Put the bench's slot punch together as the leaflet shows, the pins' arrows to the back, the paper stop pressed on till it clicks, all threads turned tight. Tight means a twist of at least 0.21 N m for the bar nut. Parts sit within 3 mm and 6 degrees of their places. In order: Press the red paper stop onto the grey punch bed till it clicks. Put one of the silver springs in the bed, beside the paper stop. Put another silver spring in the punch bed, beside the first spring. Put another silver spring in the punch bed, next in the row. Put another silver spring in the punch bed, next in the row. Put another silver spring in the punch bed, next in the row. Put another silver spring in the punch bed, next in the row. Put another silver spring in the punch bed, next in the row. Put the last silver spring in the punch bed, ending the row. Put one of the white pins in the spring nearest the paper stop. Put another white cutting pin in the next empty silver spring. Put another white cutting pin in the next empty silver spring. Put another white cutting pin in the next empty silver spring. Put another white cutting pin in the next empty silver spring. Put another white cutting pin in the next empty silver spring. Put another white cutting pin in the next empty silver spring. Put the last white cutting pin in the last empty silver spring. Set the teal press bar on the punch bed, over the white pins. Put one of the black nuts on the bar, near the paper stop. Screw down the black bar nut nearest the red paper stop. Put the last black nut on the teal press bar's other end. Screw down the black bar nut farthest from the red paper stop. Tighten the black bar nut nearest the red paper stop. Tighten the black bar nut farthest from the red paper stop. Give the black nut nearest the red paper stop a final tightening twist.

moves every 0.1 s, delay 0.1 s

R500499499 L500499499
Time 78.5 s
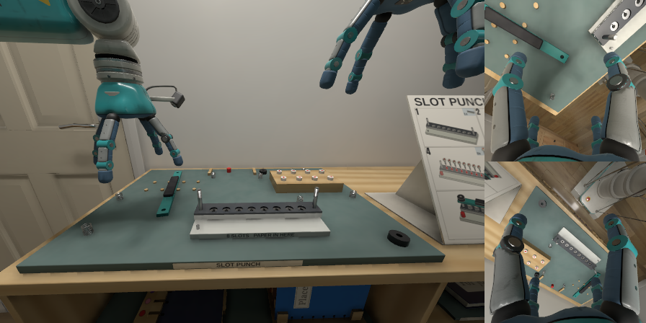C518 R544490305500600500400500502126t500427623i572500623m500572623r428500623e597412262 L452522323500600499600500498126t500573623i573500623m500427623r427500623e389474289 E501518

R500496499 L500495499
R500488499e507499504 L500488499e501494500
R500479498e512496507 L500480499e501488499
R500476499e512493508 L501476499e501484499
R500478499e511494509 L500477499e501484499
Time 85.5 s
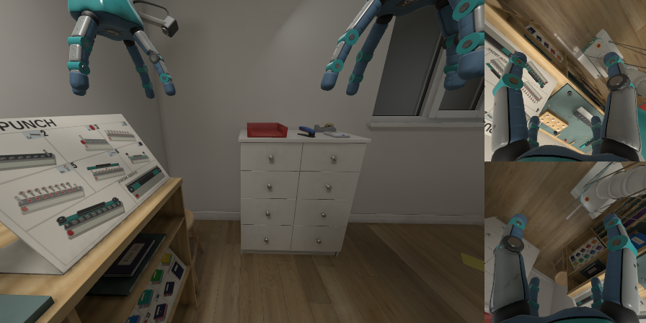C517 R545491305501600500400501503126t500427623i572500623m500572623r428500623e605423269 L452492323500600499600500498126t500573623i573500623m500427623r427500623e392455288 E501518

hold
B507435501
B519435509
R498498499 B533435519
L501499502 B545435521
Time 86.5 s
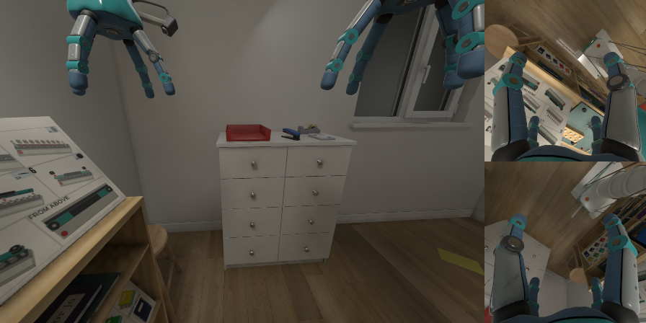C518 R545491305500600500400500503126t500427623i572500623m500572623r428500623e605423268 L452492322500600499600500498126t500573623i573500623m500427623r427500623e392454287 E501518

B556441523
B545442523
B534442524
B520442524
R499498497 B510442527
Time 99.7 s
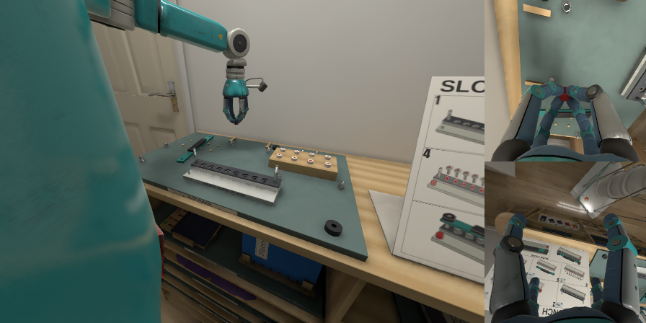C528 R588487239500600500443500582126t500427623i572500623m500572623r428500623e593420168 L491535390499600500550501413010t500511622i512500622m500487622r488500622e428462355 E555528

L470499454499506500500
L471499455500505500500
L471500455500505500500
L470500455499506500500
L470500454499505500500
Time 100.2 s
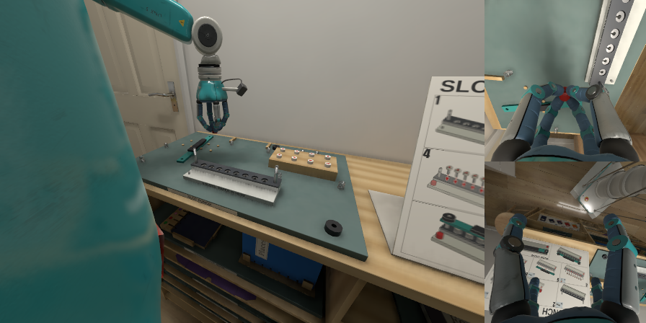C528 R588487239500600500443500582126t500427623i572500623m500572623r428500623e593420169 L477535368499600501542501409010t500511622i512500622m500487622r488500622e414452347 E555528

L471501455499504500500
L473507459499504500500e484483480
L482523472
L492537487500501500500
L497538497
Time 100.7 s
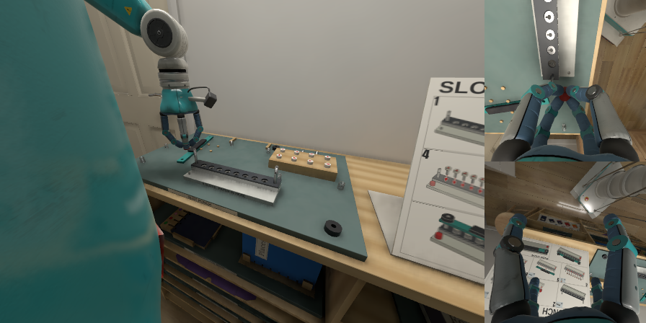C528 R588487239500600500443500582126t500427623i572500623m500572623r428500623e593420169 L463542346499600500535500406010t500511622i512500622m500487622r488500622e407445340 E555528

L499528500500501500500
L500515499
hold
hold
hold
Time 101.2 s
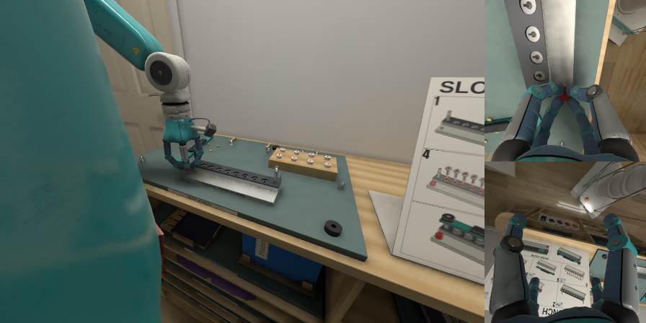C528 R588487239500600500443500582126t500427623i572500623m500572623r428500623e593420169 L462552345499600500534500406010t500511622i512500622m500487622r488500622e409450343 E555528

hold
L500500499
L502502498
L502503498
L500503500t500492495i490501495r509501495
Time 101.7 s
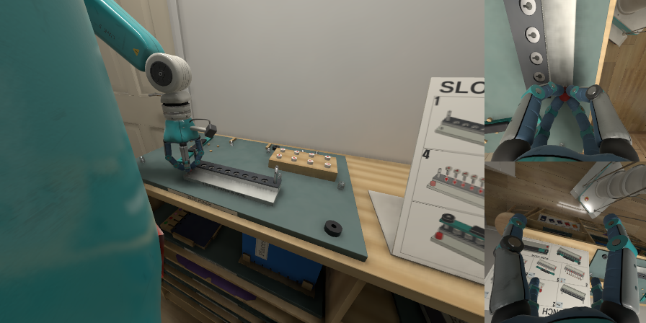C528 R588487239500600500443500582126t500427623i572500623m500572623r428500623e593420169 L463553345499600500534500406010t500511622i512500622m500487622r488500622e410451344 E555528

L499503500
L499503499
hold
L500499500
hold
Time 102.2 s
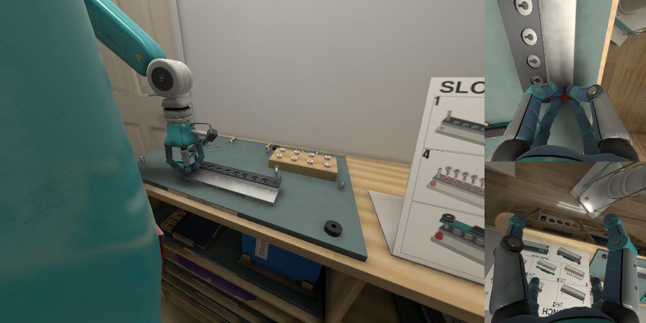C528 R588487239500600500443500582126t500427623i572500623m500572623r428500623e593420169 L463555345499600500534500406010t500511622i512500622m500487622r488500622e410452345 E555528

hold
L499501500t500490495i487501493m500515492r512501494
L500502500t500483489i477501485m500524484r522501486
L500503500t500479485i472501478m500530477r528501479
L500503500t500479485
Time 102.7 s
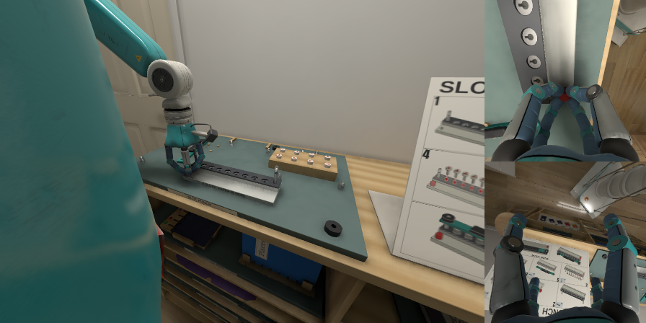C528 R588487239500600500443500582126t500427623i572500623m500572623r428500623e593420169 L463555345499600500534500406009t500510622i511500622m500488622r489500622e411452345 E555528

L499504500i472501479
L499505500i473501480m500530477r527501480
Li473501480r527501480
hold
L499502500
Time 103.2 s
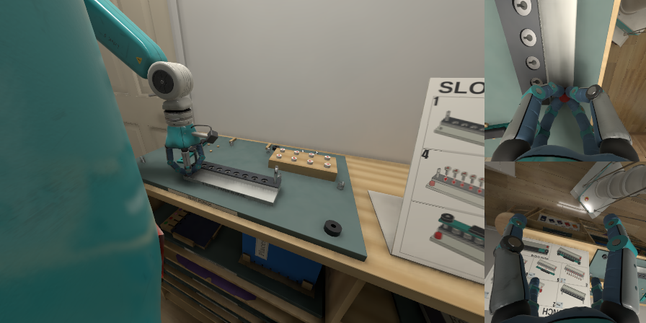C528 R588487239500600500443500582126t500427623i572500623m500572623r428500623e593420169 L463556345499600500534500406008t500510621i511500621m500488622r489500621e411453345 E555528

L499499500
L499497500
L499496500
hold
hold
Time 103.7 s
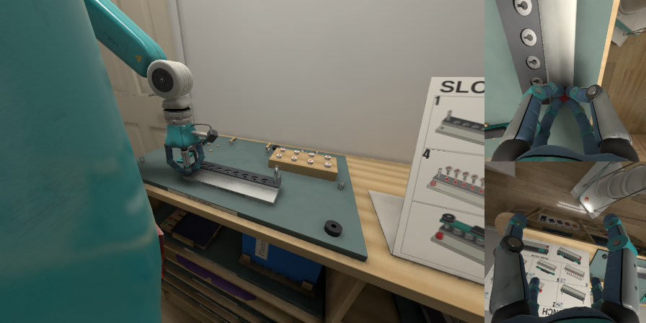C528 R588487239500600500443500582126t500427623i572500623m500572623r428500623e593420168 L463555345499600500534500406008t500510621i511500621m500488622r489500621e411452345 E555528

Lt500489493i485500491m500517490r515500491
Lt500499500i499500500m500501500r501500500
Lt500501500i501500500m500499500r499500500
Lt500502500i502500500m500497500r498500500
Lt500503499i503500499m500497499r497500499
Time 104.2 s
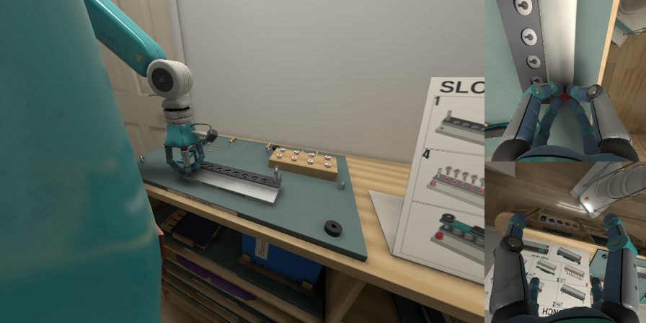C528 R588487239500600500443500582126t500427623i572500623m500572623r428500623e593420169 L463555345499600500534500406013t500512622i513500623m500486623r487500622e410452345 E555528

L500498500
hold
Lt500503501i502500501m500498501r497500501
L500498499t500503501i503500501m500498501r497500501
L499497499t500503501m500498501r497500501
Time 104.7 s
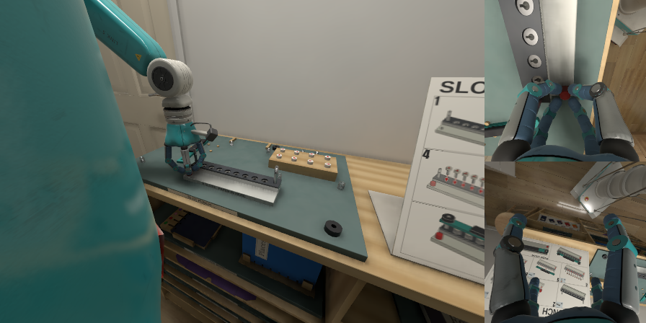C528 R588487239500600500443500582126t500427623i572500623m500572623r428500623e593420169 L463555345499600500534500406019t500516622i516500622m500483622r484500622e410452345 E555528

L499489500t500503501i502500501r498500501
L500476500r498500501
L494467502
L483463507i501500500
L470469515m500499500
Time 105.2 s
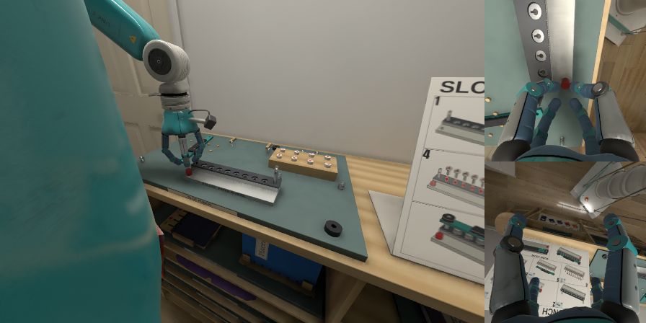C528 R588487239500600500443500582126t500427623i572500623m500572623r428500623e593420169 L461544346499600500534500406024t500519623i519500623m500482623r481500623e405442337 E555528

L457484522e483478469
L450496526
L448500528
L447500528
L448499528
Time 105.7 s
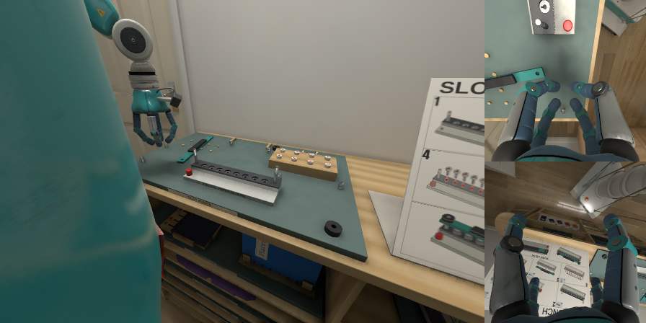C528 R588487239500600500443500582126t500427623i572500623m500572623r428500623e593420169 L437539359499600500534500406025t500519623i519500623m500481623r481500623e399434324 E555528

L452505525
L460516521
L474525514
L488529507
L497523501
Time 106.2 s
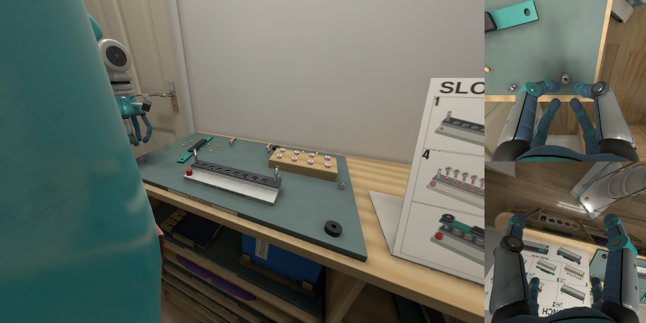C528 R588487239500600500443500582126t500427623i572500623m500572623r428500623e593420169 L417547370500600499534500406025t500519623i519500623m500481623r481500623e400438328 E555528

L500511499
hold
hold
hold
hold
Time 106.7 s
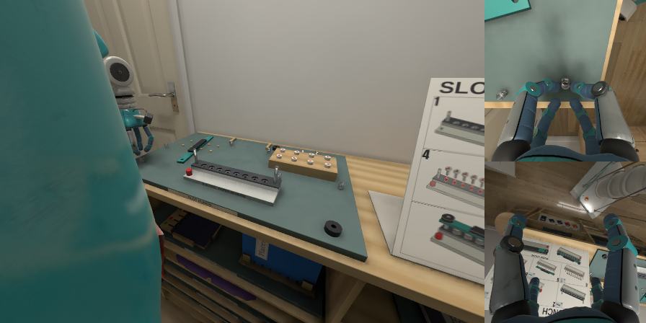C528 R588487239500600500443500582126t500427623i572500623m500572623r428500623e593420169 L417551370499600500534500406025t500519623i519500623m500481623r481500623e401440330 E555528

hold
L500499500
hold
hold
L500507500499500500500
